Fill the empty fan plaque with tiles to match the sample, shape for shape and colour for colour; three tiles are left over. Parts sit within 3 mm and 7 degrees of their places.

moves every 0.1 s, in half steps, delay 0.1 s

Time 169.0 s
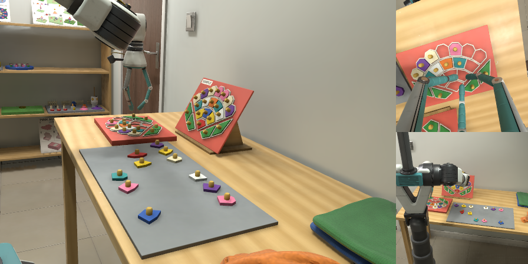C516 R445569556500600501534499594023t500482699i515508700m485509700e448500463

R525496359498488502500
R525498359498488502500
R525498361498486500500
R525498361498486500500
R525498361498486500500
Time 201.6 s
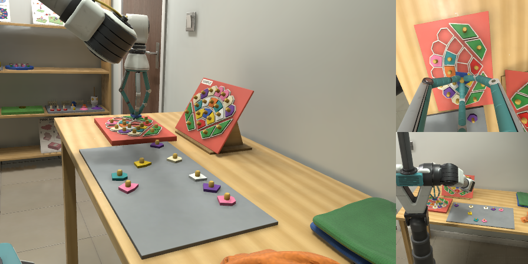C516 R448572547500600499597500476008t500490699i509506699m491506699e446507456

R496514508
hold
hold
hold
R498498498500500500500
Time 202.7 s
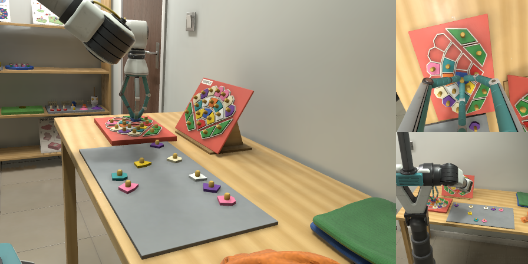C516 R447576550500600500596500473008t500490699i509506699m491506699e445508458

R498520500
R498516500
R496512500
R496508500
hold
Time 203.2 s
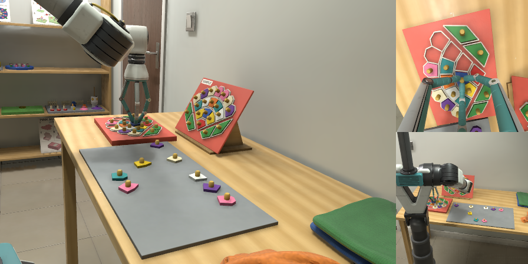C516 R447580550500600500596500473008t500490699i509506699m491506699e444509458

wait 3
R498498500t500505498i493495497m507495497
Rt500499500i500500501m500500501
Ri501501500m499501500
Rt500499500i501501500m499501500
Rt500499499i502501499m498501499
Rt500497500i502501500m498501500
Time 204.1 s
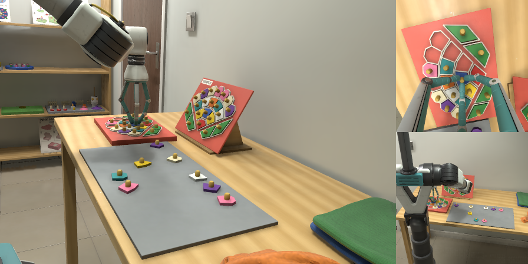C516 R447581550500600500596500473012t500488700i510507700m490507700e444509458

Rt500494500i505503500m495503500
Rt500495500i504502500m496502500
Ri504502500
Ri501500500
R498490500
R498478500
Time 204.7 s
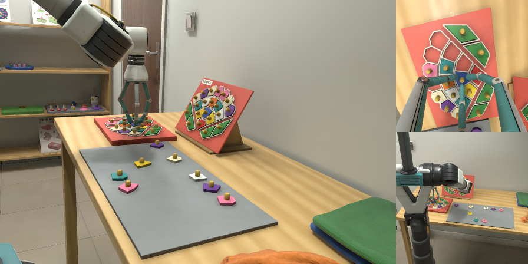C516 R447581550500600500596500473023t500482699i515509699m485509699e444509458

R500460488
R503444468
R511440436
R520448404
R526464377e534484383
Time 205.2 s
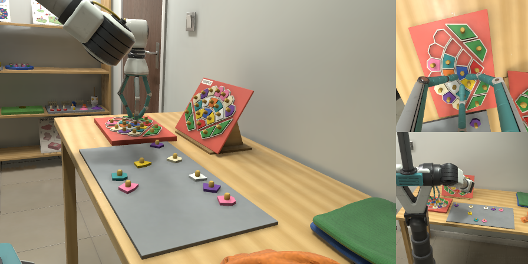C516 R448574546500600500596500473023t500482699i515509699m485509699e446508454

R527480365
R527488361
R527494361
R527496359
R527498359
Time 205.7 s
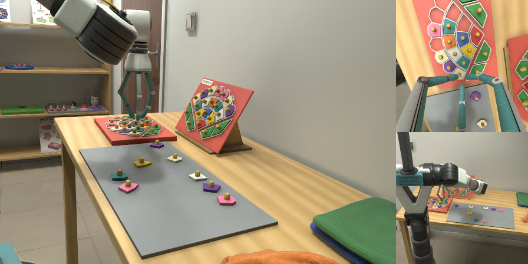C516 R454569520500600501596500473023t500482699i515509699m485509699e451505428

R527498359
R527498359e493442362
R529498359e489430364
R529498359e485420368
R529504361
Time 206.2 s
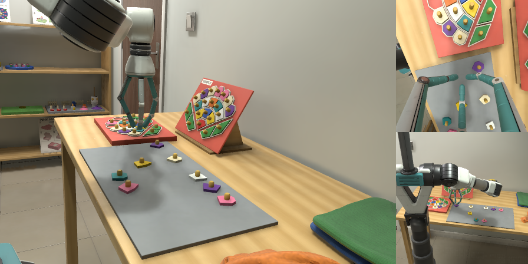C516 R460569491500600500596500473023t500482699i515509699m485509699e451496399

R527512363
R524524377
R518538402
R511542436
R505538466
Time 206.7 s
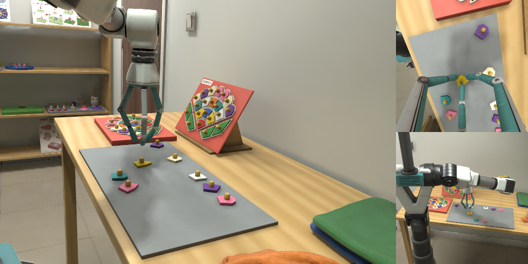C516 R466573465500600500596500473023t500482699i515509699m485509699e446481377

R502526488
hold
hold
hold
hold
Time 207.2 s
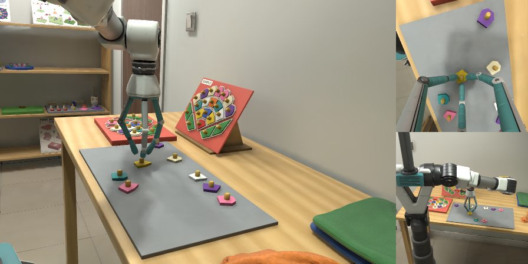C516 R467579460500600500596500473023t500482699i515509699m485509699e445480375

R496502500
R496508500
R496518500
R498524500
R498522500
R496516500
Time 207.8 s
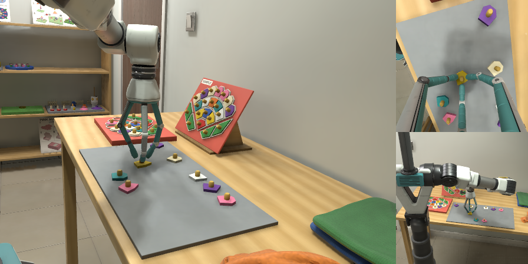C516 R467582460500600500596500473023t500482699i515509699m485509699e444481376

hold
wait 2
Rt500502500i498499500m502499500
Rt500504500i496498500m504497500
hold
Rt500504500i496498500m504497500
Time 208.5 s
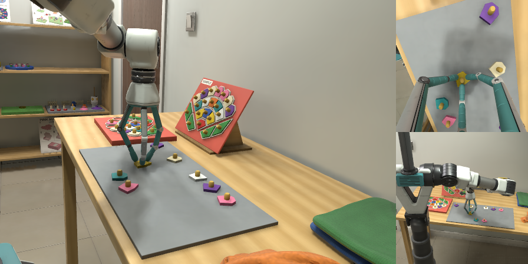C516 R467583460500600500596500473019t500484699i514508699m487508699e444482376

Rt500504500i496498500m504498500
Rt500504500i496498500m504498500
Rt500500501i500499500m501500500
R498498500t500503499i495497498m505497498
Rt500507497i490494496m510494496
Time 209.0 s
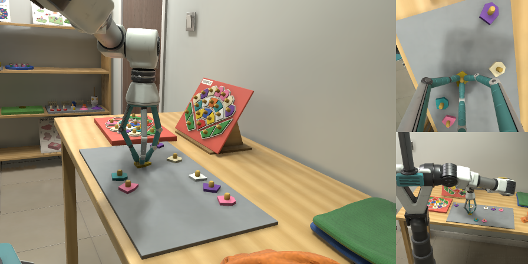C516 R467583460500600500596500473011t500488700i510506700m490506700e444482376

Rt500511495i486492494m514492494
R498496500t500510496
R498490500
R498482500
R498468500
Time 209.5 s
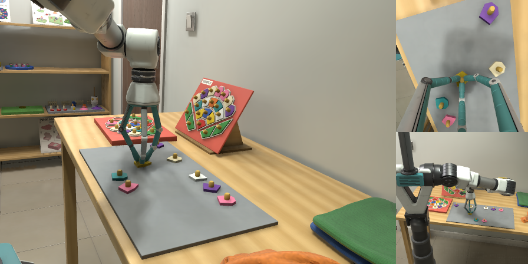C516 R467583460500600500596500473008t500489698i509505699m492505699e444482376

R496460500
R496462502
R496472502
hold
R498490500
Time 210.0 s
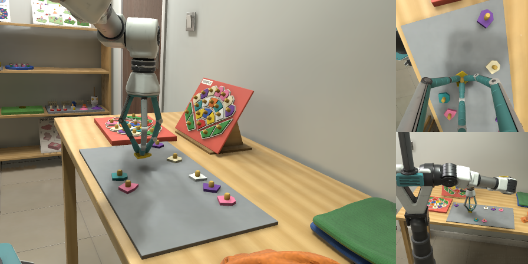C516 R467577460500600500596500473008t500489698i509505699m492505699e444479375

hold
R498496500
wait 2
R496494500498494500500
R496488502498484500500
R496478506500472500500
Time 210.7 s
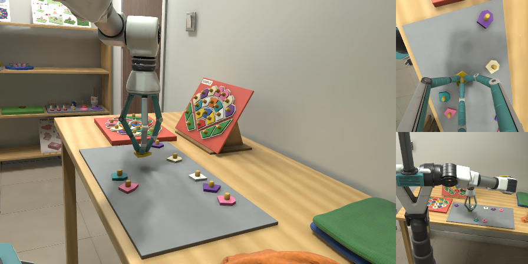C516 R467576460500600500597500474008t500489698i509505699m492505699e445479375

R494472512500460500500
R492470524500454500500
R491474536500450500500
R489478544500448500500
R487484548500448500500
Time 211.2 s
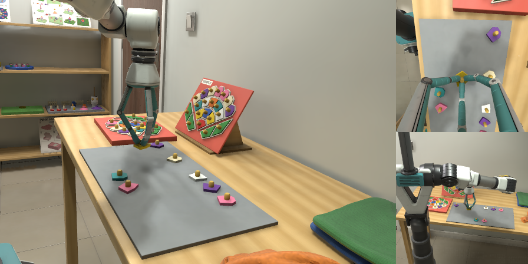C516 R466571464500600500600500502008t500489698i509505699m492505699e446479377

R487486550500448500500
R487490550500448500500
R487492550500448500500
R485494550500448500500e515518538
R487494550500450500500e515516538
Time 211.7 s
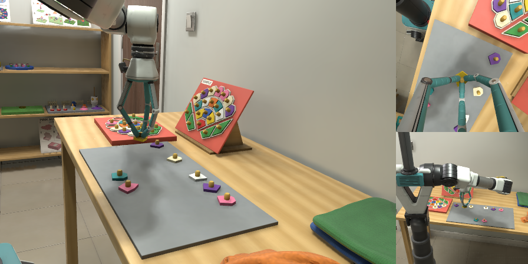C516 R464569474500600500592500538008t500489698i509505699m492505699e448485384

R487494550500450500500e515516542
R487496552500450500500e513518542
R487496552500448500500
R485498550500448498500
R487498550500448498500
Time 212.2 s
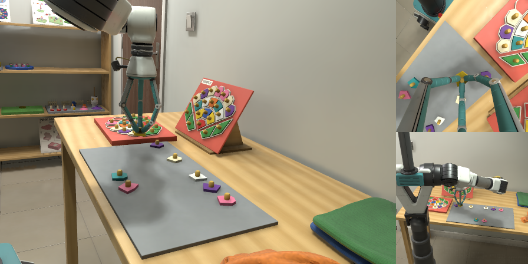C516 R462569484500600500573500568008t500489698i509505699m492505699e451489393

R485498550500450498500
R487496552500450500500
R487496552500450500500
R487498550500448500500
R485498550500448500500
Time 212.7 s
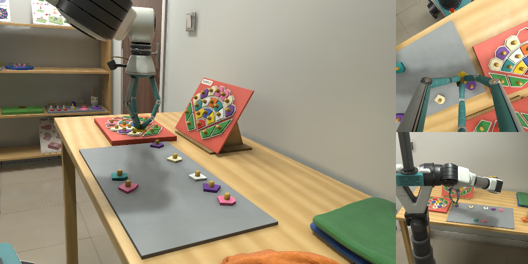C516 R460569494500600500548500588008t500489698i509505699m492505699e454492403

R487498550500448500500
R487496550500448500500
R487498552500448500500
R487496552500450498500
R485498550500450498500
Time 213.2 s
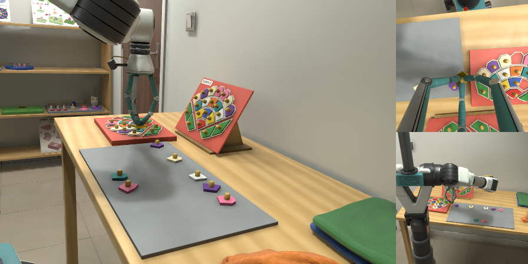C516 R457569505500600500509500600008t500489698i509505699m492505699e456494413

R485496550502450498500
R487498550500448500500
R487498552500448500500
R487498552500448500500
R487498550500448500500t500508497i486492494
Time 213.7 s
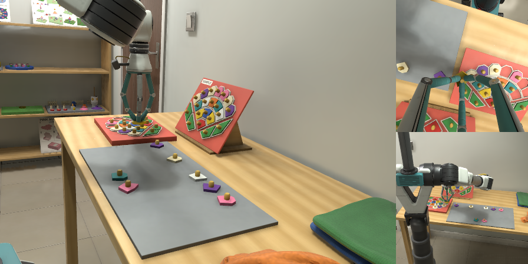C516 R455569515500600500473500596008t500489698i509505699m492505699e457495423

R485496550500448500500e509490546
R487496550500450500500
R487496552502450500500
R487498550502450500500
R485498550500448500500
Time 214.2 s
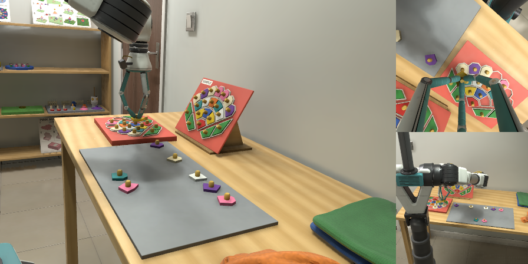C516 R453569526500600500441500581008t500489698i509505699m492504699e458494433

R487498550500448498500
R487496552500448498500
R485498550500448500500
R487496550500450500500
R485498550500450500500
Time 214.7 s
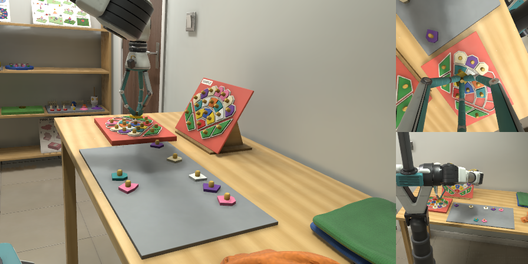C516 R451569536500600500416500554008t500489698i509505699m492504699e458493443

R487500550502450500500
R487498550502448500500
R487500550502448500500
R487502550500448498500
R487502550500448498500
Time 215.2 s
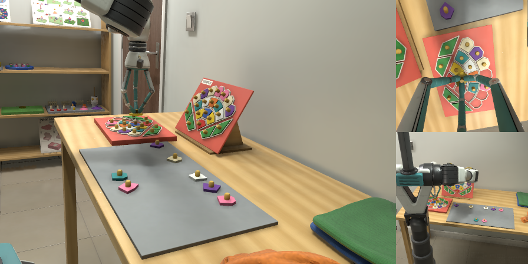C516 R449569545500600501403500525008t500489698i509505699m492504699e457491453

R487504550500448498500
R487506548500450500500
R487510548500452500500
R487514546502456500500
R489520536502466500500
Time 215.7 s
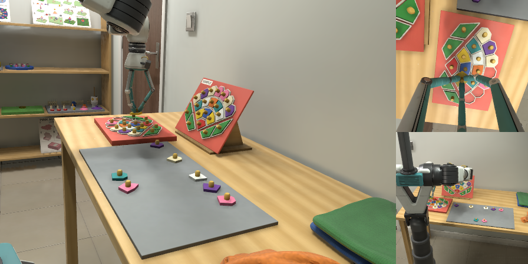C516 R446571556500600500401500486008t500489698i509505699m492504699e454489464

R492522524502476498500
R496518512i487491494
R496512504
R498506500500498500500
hold
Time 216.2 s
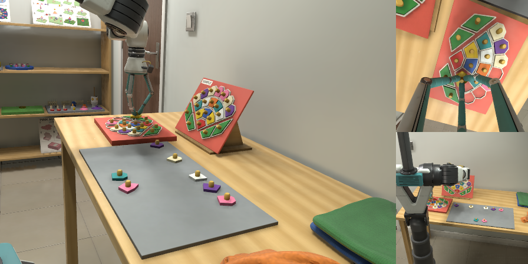C516 R446575560500600501404500473008t500489698i509505699m492504699e452490468

hold
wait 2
R498502498
R498508498500502500500
R498516498
R498520498
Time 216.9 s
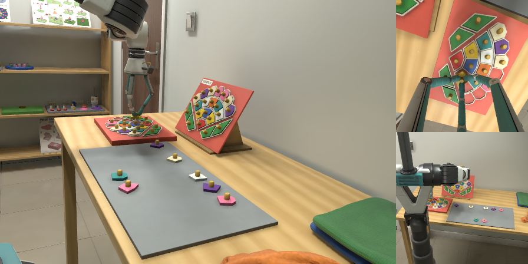C516 R446576560500600501404500472008t500489698i509505699m492504699e452491468

R496520500
R496516500
R496512500
R498508500
R498506500
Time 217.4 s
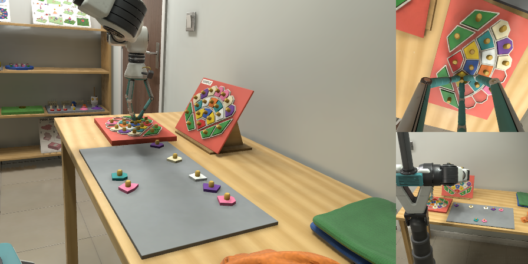C516 R446580560500600501404500473008t500489698i509505699m492504699e451492468

R498504500
hold
hold
hold
Rt500504499i494496498m506496498
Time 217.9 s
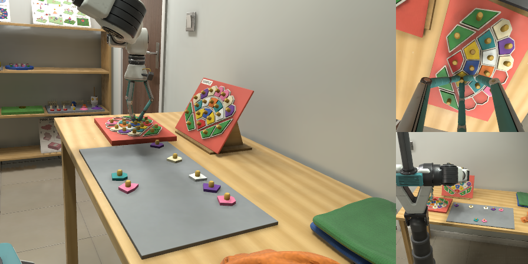C516 R446581560500600501404500473008t500489699i509505699m492504699e450493468

Rt500501500i500500501m500500501
Rt500499500i501501500m499501500
Rt500499500i501501500m499501500
Rt500498499i502501499m498501499
Rt500497500i503501500m497502500
Rt500497500i503502500m497502500
Rt500499500i503502500m497502500
R496492500498504500500t500501500i503502500m497502500
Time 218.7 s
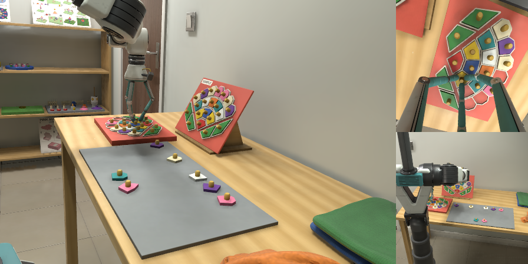C516 R446581560500600501404500473016t500484699i512506699m488506699e450493468

R496478500498510498500
R502460492498520498500e512480496
R511444474498532498500t500499501i500501501
R525440447498542500500t500498501i500501501m499501501
R540448417500548500500
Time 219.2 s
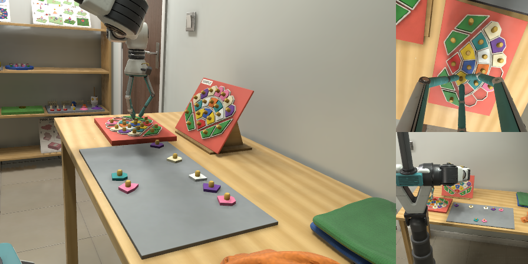C516 R447575558501600500401501485020t500484699i515508699m486508699e452491467

R550462397500550500500t500499500
R556476383500550500500t500499500
R558486379500550502500
R558492379498548502500
R558496379498548500500
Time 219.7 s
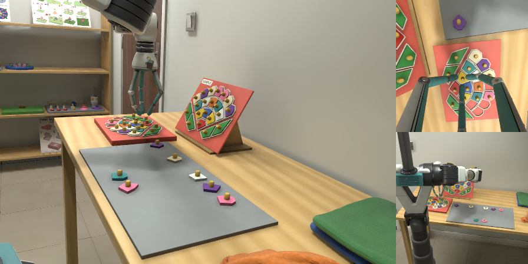C516 R457569536500600500402500520022t500483700i515509700m485509700e459489447

R558498379498548500500
R558498379498550500500
R558498377500550500500e502476384
R558498379500550500500
R558498379500550500500
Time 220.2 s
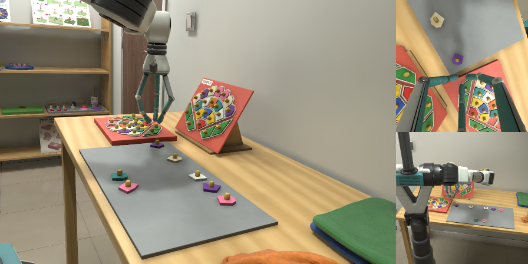C516 R470569512500600500414500552022t500483700i515509700m485509700e461487423

R558496379498550500500
R558496379498550500500
R558496377498548500500
R558498377500548500500
R558498377500548500500
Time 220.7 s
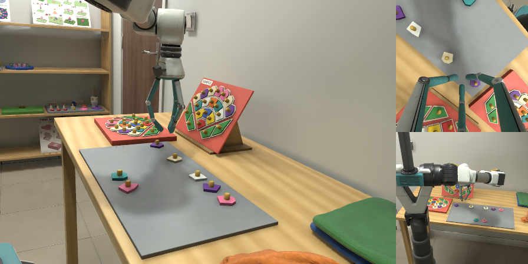C516 R482569487500600500437500578022t500483700i515509700m485509700e459481402

R558496379500550500500
R558498379500550500500
R560498379500550500500
R558506377500548500500
R558512381500546498500
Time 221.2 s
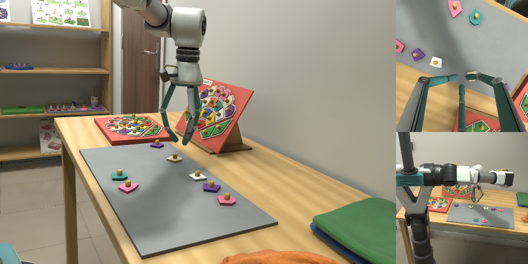C516 R493569465499600500464500593022t500483700i515509700m485509700e453474385

R550526393498538498500
R538538417498528500500
R525542445498516500500
R511536472500508500500e500504502
R504524488e502502504
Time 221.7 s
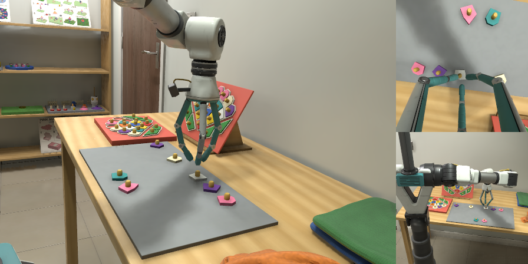C516 R504576444499600500489500599022t500483700i515509700m485509700e449470377

hold
hold
R496498502
hold
hold
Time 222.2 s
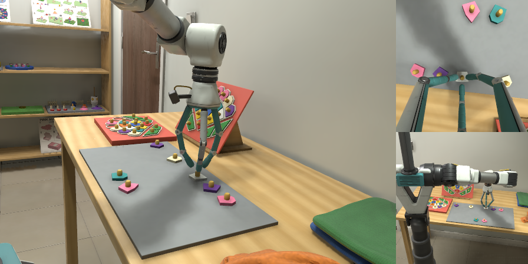C516 R504579443499600500490500600022t500483700i515509700m485509700e450470378

R498502500500500498500
R498510500
R498518502
R496524502500500498500
R496520502
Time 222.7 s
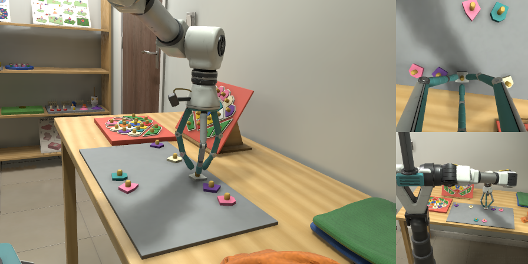C516 R504581443500600500490500599022t500483700i515509700m485509700e450471378

R496514500
R498506500
hold
hold
Rt500503500i498498500m503498500
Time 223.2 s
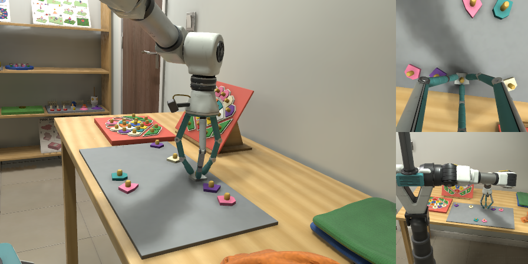C516 R504583444500600500490500599022t500483700i515509700m485509700e450472379

Rt500505500i496497500m505497500
Rt500505500i496497500m505497500
Rt500505500i495498500m500500499
Rt500501500i495498500
Rt500503498i496498498m505497498
Rt500507497i492494496m511494497
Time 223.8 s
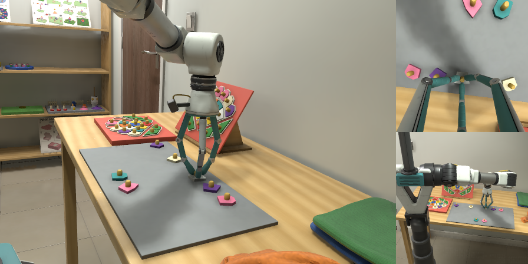C516 R504583444500600500490500599014t500488700i511507700m487507699e450472379

Rt500509496i490494495m513493496
Rt500507498i492496497m510495497
R496490500m509495497
R496480500
R498468500
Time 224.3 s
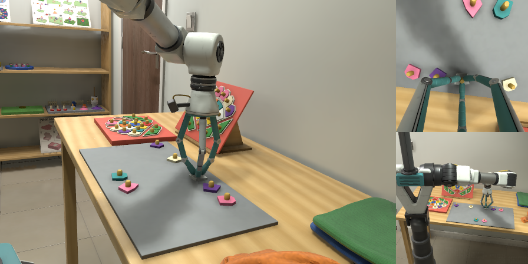C516 R504583444500600500490500599009t500489699i508505699m490506699e450472379

R498458500
R498462500
R496470500
hold
hold
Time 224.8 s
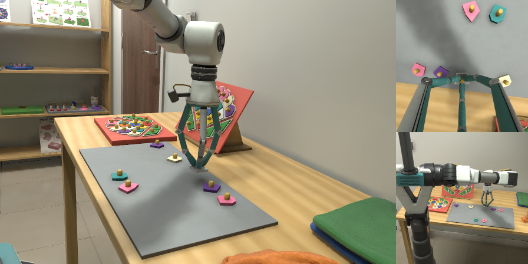C516 R504577443501600500490500599009t500489699i508505699m490506699e449470377

Rm509493496
R498496502
hold
hold
hold
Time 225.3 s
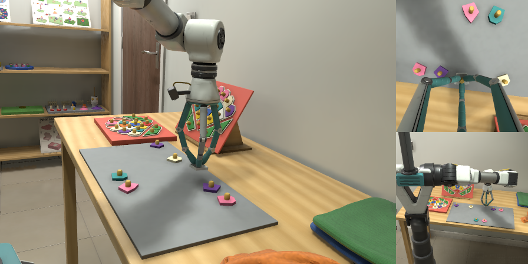C516 R504576444500600500490500599009t500489699i508505699m490505699e449469377

R496486500500494500500
R494476504500486500500
R486466520500474500500
R475462541500462500500
R461466567500454500500
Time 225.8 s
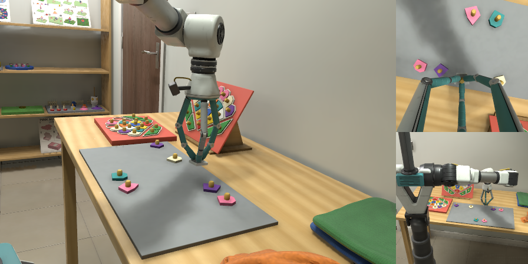C516 R503573445500600500481500598009t500489699i508505699m490505699e449468377

R452474585500450500500
R446482595500450500500
R444488599500450500500
R442492599500450500500
R442496599500450502500e523526554
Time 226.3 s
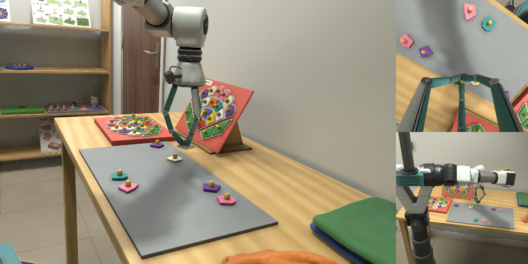C516 R494569462500600500449500586009t500489699i508505699m490505699e452472382

R442496599500450500500
R442496599500450500500i493496498m510494496
R442498599500450500500
R442498599500452500500
R442498599500452500500
